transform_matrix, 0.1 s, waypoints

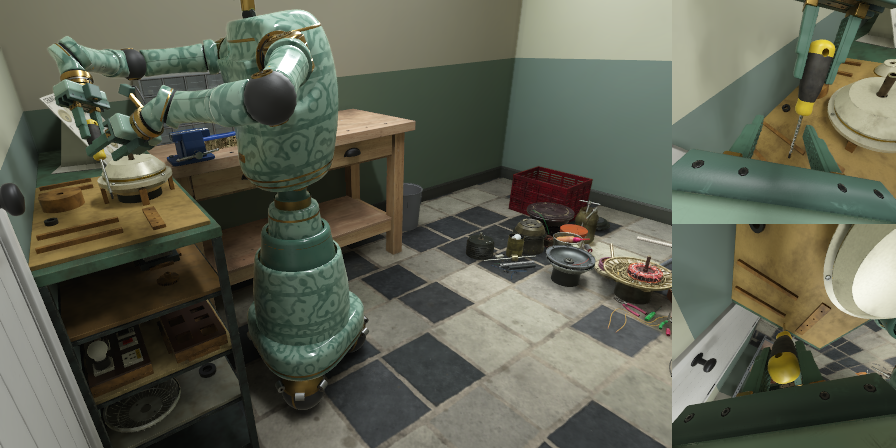R 525 61 1043, -2 55 -84, -69 -61 -39, 32. L 509 145 1013, 71 -53 -47, -71 -58 -41, 56. Base. Camera 487 1223 1237, -42 -80 -42, -87 49 -5
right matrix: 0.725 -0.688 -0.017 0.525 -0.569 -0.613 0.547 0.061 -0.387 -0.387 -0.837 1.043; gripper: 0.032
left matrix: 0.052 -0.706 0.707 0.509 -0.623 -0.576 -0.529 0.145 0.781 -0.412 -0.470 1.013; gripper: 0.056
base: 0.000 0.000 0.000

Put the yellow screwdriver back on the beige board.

right matrix: 0.714 -0.700 -0.008 0.531 -0.569 -0.587 0.576 0.065 -0.407 -0.407 -0.818 1.036; gripper: 0.000
left matrix: 0.054 -0.704 0.709 0.506 -0.621 -0.579 -0.528 0.130 0.782 -0.412 -0.468 1.018
